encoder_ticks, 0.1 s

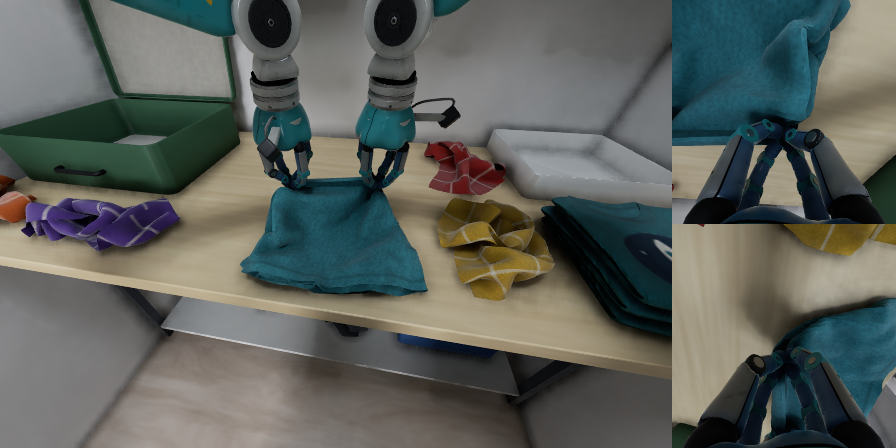R joints 100 22 -117 74 -73 49 111, 527 -71 893, 14 0 -99, -70 71 -10, 1, tips 0 -5 124, 8 0 124, 0 9 124, -11 0 124. L joints 83 27 -90 75 -98 68 -157, 528 78 892, 14 0 -99, -71 70 -10, 3, tips 0 5 123, 11 0 122, 0 -11 121, -4 0 124. Torso joints 495. Base. Head 0 40. Camera 162 0 1099, 77 0 -64, 0 -100 0
3184,2295,717,2892,1219,2603,3305,1,0,-5,124,8,0,124,0,9,124,-11,0,124,2989,2351,1029,2901,933,2827,259,3,0,5,123,11,0,122,0,-11,121,-4,0,124,495,0,0,2048,2048,2502

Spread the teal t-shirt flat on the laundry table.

3149,2265,714,2817,1209,2593,3276,0,0,25,99,-30,0,86,0,-30,87,30,0,87,2973,2320,1022,2830,915,2798,226,0,0,-23,100,-24,0,91,0,20,94,34,0,84,495,0,0,2048,2048,2502
